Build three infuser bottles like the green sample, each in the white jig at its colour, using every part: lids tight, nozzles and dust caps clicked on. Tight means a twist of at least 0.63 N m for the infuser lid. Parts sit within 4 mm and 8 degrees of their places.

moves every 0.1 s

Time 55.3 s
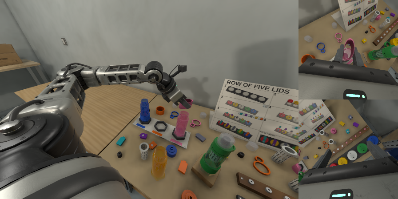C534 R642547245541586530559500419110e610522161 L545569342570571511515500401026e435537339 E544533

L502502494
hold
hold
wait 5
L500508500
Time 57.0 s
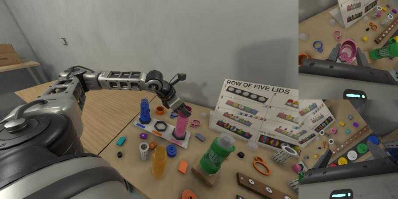C534 R642547245541586530559500419110e610522161 L545577342570571511515500401047e435539339 E544533

L500512500499500500496e499500500
L500509500e499499500
L500503500500500500503
hold
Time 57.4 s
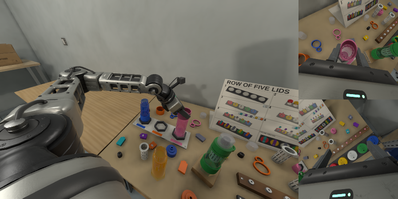C534 R642547245541587530559500419110e610522161 L545580342570571510515500401046e435540339 E544533

hold
hold
hold
hold
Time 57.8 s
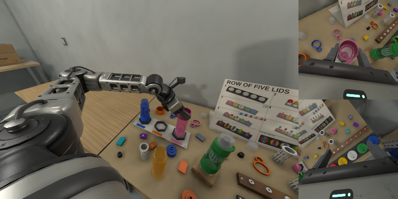C534 R642547245541586530559500419110e610522161 L545580342570571510515500401054e435540339 E544533

hold
hold
hold
L500504500
L500508500
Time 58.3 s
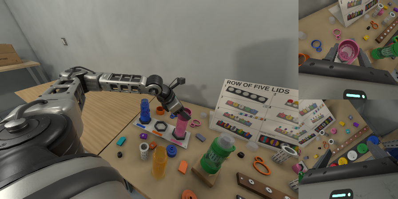C534 R642547245541586530559500419110e610522161 L545581342570571510515500401057e435540339 E544533

L500510500
L500510500
L500506500
hold
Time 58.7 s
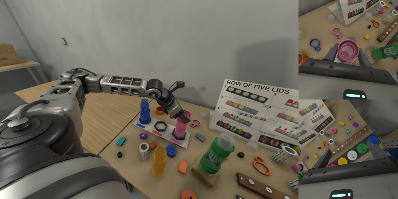C534 R642547245541586530559500419110e610522161 L545585342570571510515500401058e435541339 E544533

L500500500
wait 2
L500512500
L500526500
L500535500
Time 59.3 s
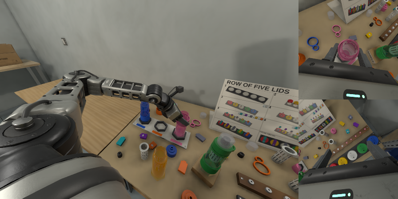C534 R642547245541586530559500419110e610522161 L545592342570571510515500401058e435543339 E544533

L500537500
L500534500
L500528500
L499522500e503504501
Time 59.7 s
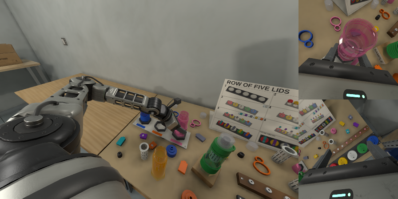C534 R642547245541586530559500419110e610522161 L545606342570571510515500401058e437548339 E544533

L499516499
L500507500
L500502500500500500520
hold
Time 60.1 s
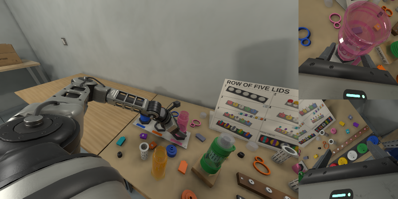C534 R642547245541586530559500419110e610522161 L545609342570571510515500401078e438548340 E544533

hold
L500500500
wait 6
L488488498
L476476496500502500500
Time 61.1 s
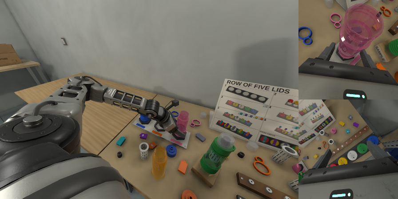C534 R642547245541587530559500419110e610522161 L542605341570571510515500401078e436547339 E544533

L469472492500510500500
L468475488500518501500
L470477485500522500485
L474480482500525500500
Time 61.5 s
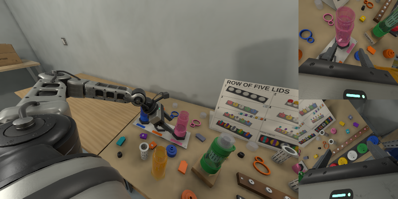C534 R642547245541586530559500419110e610522161 L528595336570571492488500401063e421540331 E544533

L478484482500528500500
L479486481499530500500
L477483474499537500500
L475479467500544500500
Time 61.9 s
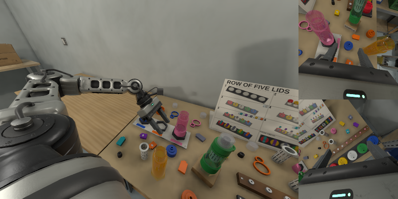C534 R642547245541586530559500419110e610522161 L518587325557571459442500419063e418539328 E544533

L478477460500548500500
L484477456499549500500e529498521
L490478453499548500500e540496525
L495481451500547501500e550496527
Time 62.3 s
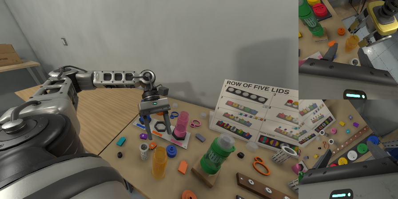C534 R642548245541586530559500419110e610522161 L512578306516571431403501477063e429538336 E544533

L497492460500538501500e548499521
L499502473499526500500
L499505486499514500500
hold
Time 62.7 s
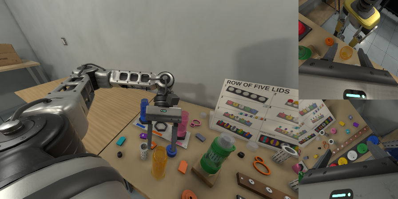C534 R642547245541586530559500419110e610522161 L512577296492571430401500512063e444538342 E544533

hold
hold
hold
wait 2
L500509500
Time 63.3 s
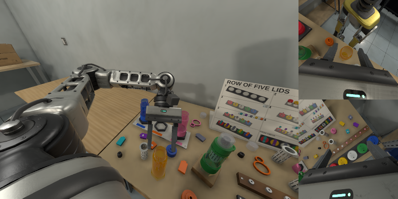C534 R642547245541586530559500419110e610522161 L512578296492571430401500511063e444538342 E544533

L500518500
L500521499
L500519499
L500511500
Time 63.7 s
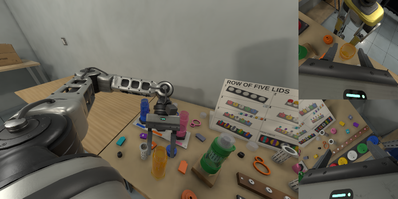C534 R642547245541586530559500419110e610522161 L512586295492571430401500511063e445541342 E544533

hold
L500500500
L500500500500500500460
L500500500500500500460
L500500500500500500460
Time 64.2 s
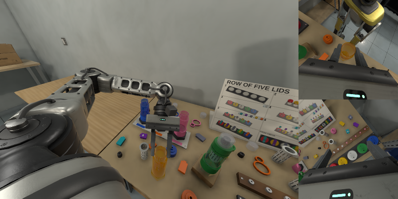C534 R642547245541586530559500419110e610522161 L512587296492571430401500511040e445541342 E544533

L500500500500500500490
L500500500500500500490
L500500500500500500490
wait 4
L500484500
L502469503500499500500
L511464516501494500500
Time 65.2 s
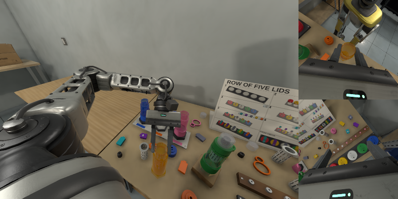C534 R642547245541586530559500419110e610522161 L512580296493571430401500511040e444539342 E544533

Re500500500 L522468531500488500500e504487501
L530477542499484500500e507490502
L532487549500481500500e509494502
L525492554500479500500
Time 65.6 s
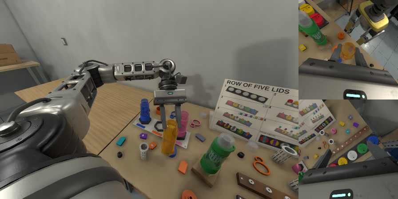C534 R642547245541586530559500419110e610522161 L524570313509571430401500488040e447535343 E544533

L515494557500478500500
L502494559500478500500
L492496559501479500500
L486504556501481500500
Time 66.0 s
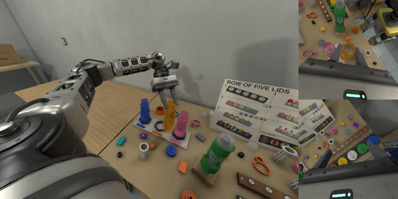C534 R642547245541586530559500419110e610522161 L525567339531571436410500456040e444535342 E544533

L485513549500483500500
L489522532500489500500
L494525515501495500500
L498518505
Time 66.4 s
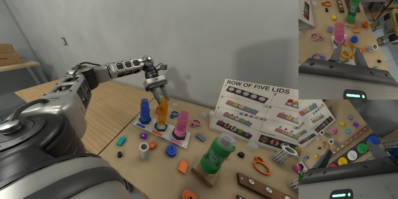C534 R642547245541586530559500419110e610522161 L521574353542570442419500442040e441538341 E544533

hold
hold
hold
hold
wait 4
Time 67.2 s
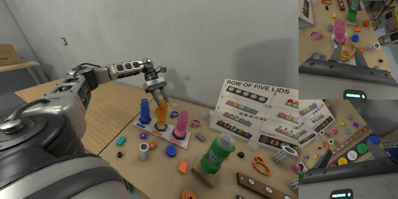C534 R642547245541586530559500419110e610522161 L521576354541571443419500442040e441538341 E544533

L500505499500499500500
L500511499500498500500
L500512499e497500499
L500511500e500500500
